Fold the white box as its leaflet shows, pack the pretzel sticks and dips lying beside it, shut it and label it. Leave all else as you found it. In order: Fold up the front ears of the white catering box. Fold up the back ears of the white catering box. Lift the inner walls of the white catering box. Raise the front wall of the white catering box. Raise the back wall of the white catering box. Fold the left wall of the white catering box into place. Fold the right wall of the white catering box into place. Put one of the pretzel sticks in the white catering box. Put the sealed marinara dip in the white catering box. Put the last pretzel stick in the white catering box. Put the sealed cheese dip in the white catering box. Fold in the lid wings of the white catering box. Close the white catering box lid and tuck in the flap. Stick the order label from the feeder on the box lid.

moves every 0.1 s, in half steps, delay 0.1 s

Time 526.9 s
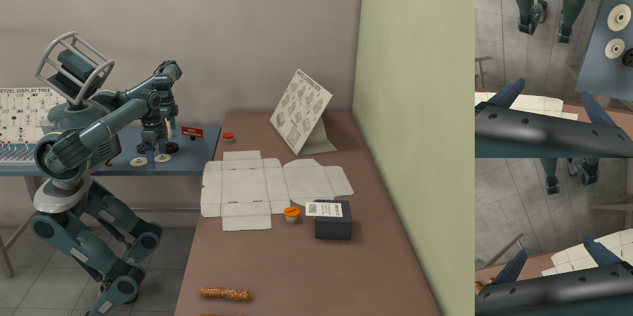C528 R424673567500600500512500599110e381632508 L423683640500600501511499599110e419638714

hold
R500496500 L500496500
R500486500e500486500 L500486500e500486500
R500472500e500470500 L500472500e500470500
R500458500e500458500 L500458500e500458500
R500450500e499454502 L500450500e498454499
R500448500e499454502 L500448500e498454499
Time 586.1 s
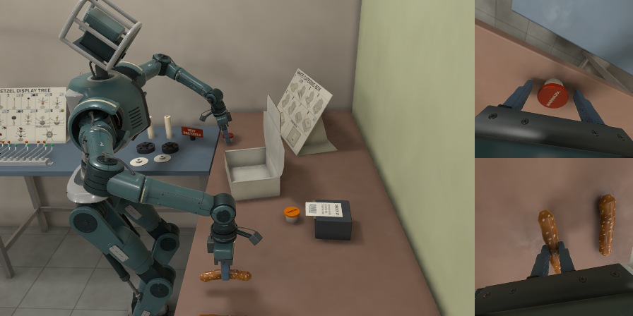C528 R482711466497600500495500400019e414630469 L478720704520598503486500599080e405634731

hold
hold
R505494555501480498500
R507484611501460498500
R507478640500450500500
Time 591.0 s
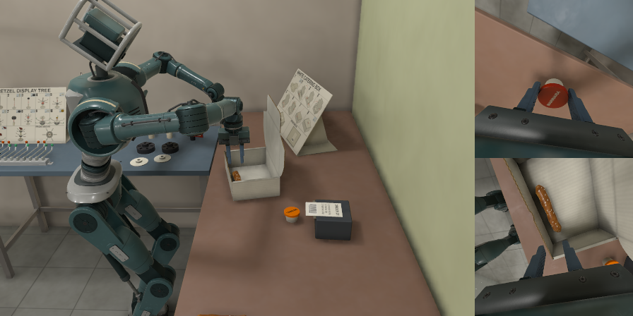C528 R491691588501600497600498496034e463619522 L481710697521598503486500599052e408631730

R494514361500540500500 L549468372
R492512364500540500500 L548464377e598478439
R493512363501542498500 L549462375
R492514364501540498500 L548462377
R493514363500540500500e423514420 L548464374
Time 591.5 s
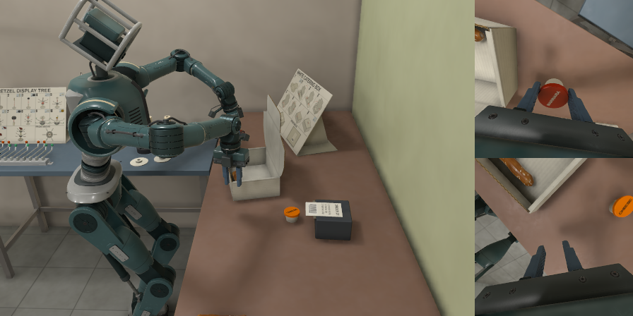C528 R488693552501600498592498460034e448620493 L493700666520598503485500599052e432626716

R493512363500542500500e421510430 L550462378
R495510364501542498500 L555460381
R494512365501540498500 L555482393
R494514365500540500500 L552524412
R494514365500540500500 L539572442497500501500
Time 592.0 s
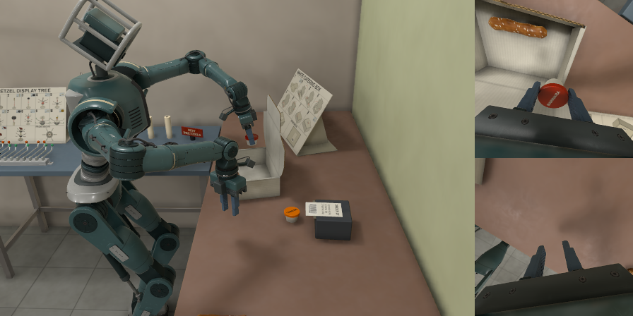C528 R486697516502600499571498429034e426625474 L507691635520598504485499599052e452623692

R495512364500540500500 L522612474
R493510363500542500500 L506622494
R493510363500542500500 L501604503
R494510365500540500500 L500564504
R493512363500540500500 L501530503
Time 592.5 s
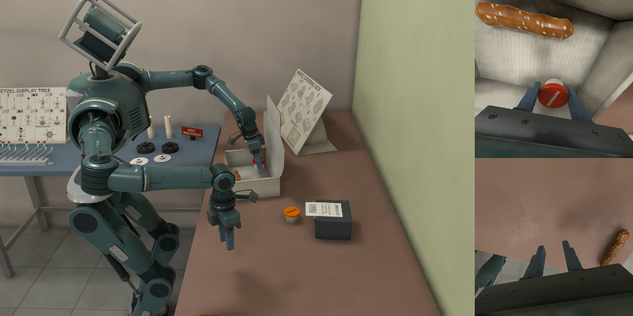C528 R483700481501600499540499408034e411630468 L512715627520598503485500599052e457637681

R495510364500540500500e497500501
R495510364500540500500e511498505 L499500502
R497520372500538500500e527500510
R497542389498534499500e544510514 L499502502
R499542423498524499500e541512514
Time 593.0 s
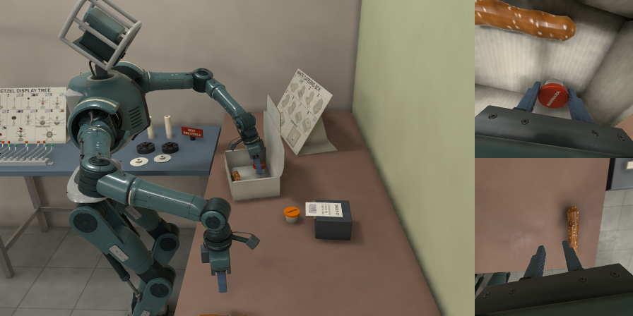C528 R481704445500600500505500400034e412630468 L512719627520598502485500599052e457639680

R500524462e523506508
hold
hold
hold
hold
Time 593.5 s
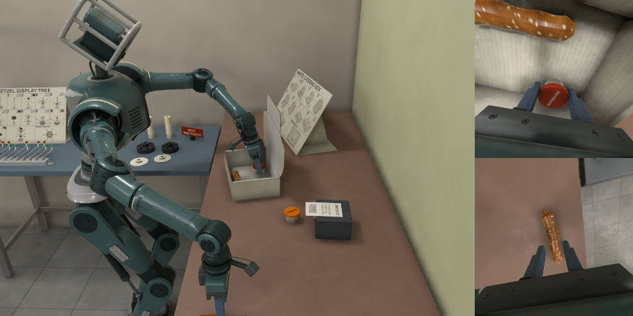C528 R480709435500600500494500400034e418632470 L512719627520598503485500599052e457639680

R500518500500500500512
R499534502500502500500
R499542502
R499540502500502500500
R499540502
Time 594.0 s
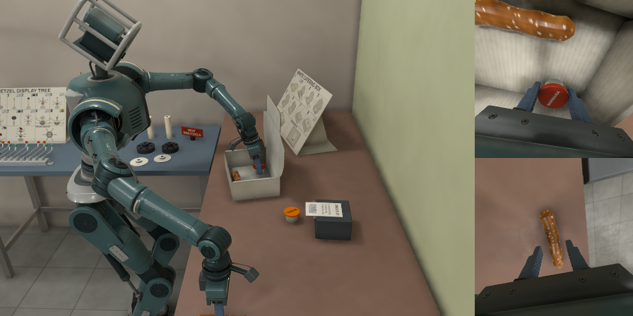C528 R480716435500600500493500400046e420634471 L512719627520598503485500599052e457639680

R499536502500502500500
R499524502
hold
R500500500
hold
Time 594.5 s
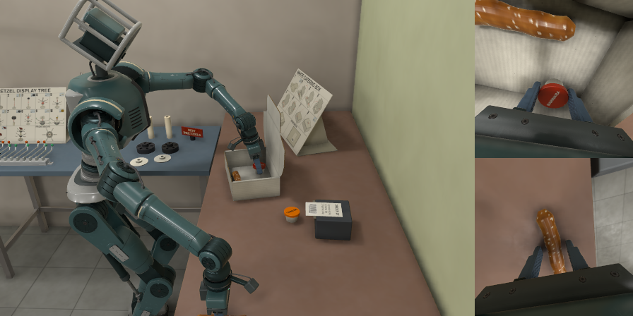C528 R480722436500600500492500400046e422636472 L512719627520598503486500599052e457639680

R500500500500500500473 L500500500500500500511
R500500500
hold
hold
hold
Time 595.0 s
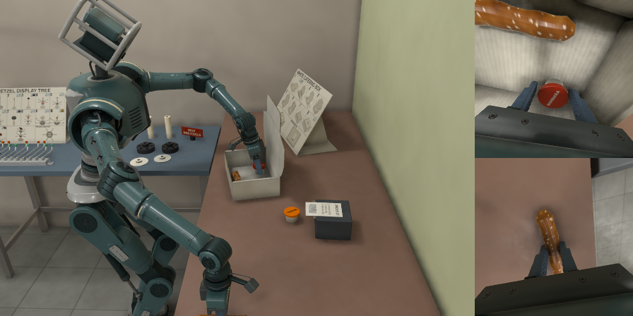C528 R480722436500600500492500400021e422636472 L512719627520598503486500599063e457639680

hold
L500494500
L500456500
L500414500
R500498500e500498500 L501390503e497436515
R500490504500498500500 L497394505501502498500
